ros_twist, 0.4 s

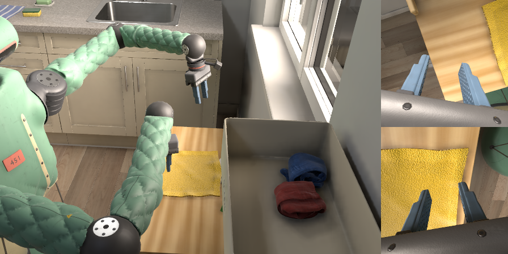R 528 185 83, 0 -1 -100, -87 -50 0, 40. L 564 542 167, 20 -5 -98, -27 -96 0, 43. Camera 897 -750 933, -23 79 -56, 96 29 3

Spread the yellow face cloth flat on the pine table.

right_twist: {linear: {x: 0.015, y: 0.002, z: 0.003}, angular: {x: 0.01, y: 0.01, z: -0.03}}
right_gripper: {position: 0.040}
left_twist: {linear: {x: 0.009, y: -0.014, z: -0.009}, angular: {x: 0.00, y: 0.03, z: -0.13}}
left_gripper: {position: 0.043}
